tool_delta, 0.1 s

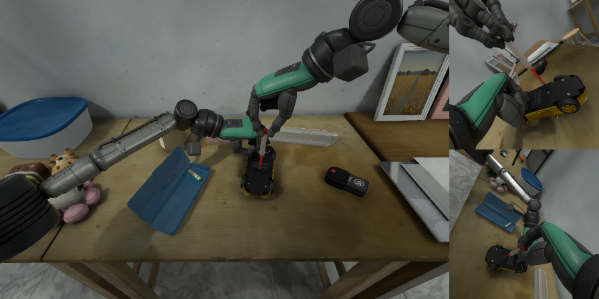R 79 237 322, -3 100 1, -91 -3 42, 3, tips 15 39 125, 24 56 125, 6 57 125, -10 43 56, -22 42 51. L 85 367 386, 47 88 3, -88 47 -2, 0, tips 21 -44 80, 17 -50 125, 6 -44 74, -10 -40 66, -22 -38 60. Base. Head 5 25. Camera 418, -2 67 75, 100 2 0

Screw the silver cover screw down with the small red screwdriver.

R498500501500501450497t502511497i498493497m500496498r500499500l501499501 L500501501500500500500t500500500i499497500m500500500r500500500l500500500 B500500500 E499500
